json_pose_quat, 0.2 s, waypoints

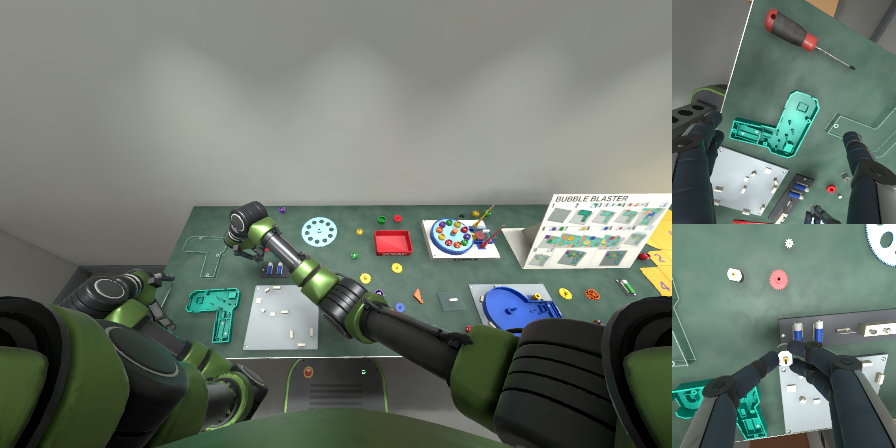R 471 289 855, 1 -8 -100, 3 -100 8, 8, tips 0 -13 145, 12 12 147, -12 13 147. L 298 481 913, 1 0 -100, 94 34 1, 126, tips 0 75 145, 12 -74 147, -12 -74 147. Base. Head 0 54. Camera 106 4 1565, 58 0 -81, 0 -100 0
{"right": {"position": [0.471, 0.289, 0.855], "rotation": [0.039, 0.999, 0.013, 0.003], "gripper": 0.008, "thumb": [0.000, -0.013, 0.145], "index": [0.012, 0.012, 0.147], "middle": [-0.012, 0.013, 0.147]}, "left": {"position": [0.298, 0.481, 0.913], "rotation": [0.003, 0.575, 0.818, 0.002], "gripper": 0.126, "thumb": [0.000, 0.075, 0.145], "index": [0.012, -0.074, 0.147], "middle": [-0.012, -0.074, 0.147]}, "base": [0.000, 0.000, 0.000], "head": [0.000, 0.950]}

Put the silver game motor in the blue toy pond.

{"right": {"position": [0.470, 0.289, 0.855], "gripper": 0.000, "thumb": [0.000, -0.004, 0.142], "index": [0.012, 0.005, 0.144], "middle": [-0.012, 0.005, 0.144]}, "left": {"position": [0.298, 0.482, 0.913], "rotation": [-0.001, 0.576, 0.817, 0.002]}, "base": [-0.008, -0.046, -0.002]}
